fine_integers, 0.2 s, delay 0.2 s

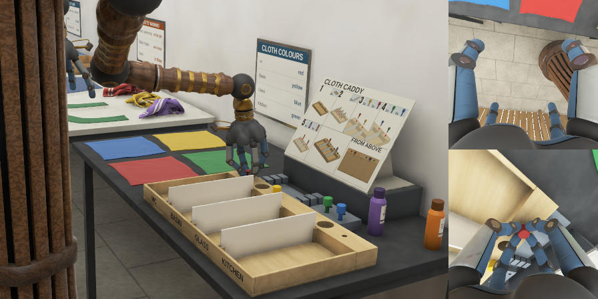R 703 -175 895, 13 -7 -99, 80 -59 14, 20, tips 0 -19 178, 20 -1 178, 1 20 178, -19 0 178. L 465 426 1109, 0 0 -100, 42 -91 0, 195, tips 0 110 179, 110 0 179, 0 -110 179, -110 0 179. Base. Camera -902 -1104 1521, 81 52 -29, 55 -84 3
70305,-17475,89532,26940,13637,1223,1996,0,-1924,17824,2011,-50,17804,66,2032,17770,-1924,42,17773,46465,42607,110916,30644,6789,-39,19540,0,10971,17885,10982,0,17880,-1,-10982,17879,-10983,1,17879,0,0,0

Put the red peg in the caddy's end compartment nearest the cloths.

70243,-17440,89058,26952,13641,1212,519,100,-527,17031,-165,-59,16523,152,47,16595,-104,-41,16756,46494,42591,110905,30648,6789,-45,19540,0,10971,17885,10982,0,17879,-1,-10982,17879,-10983,1,17879,-2,-8,-1
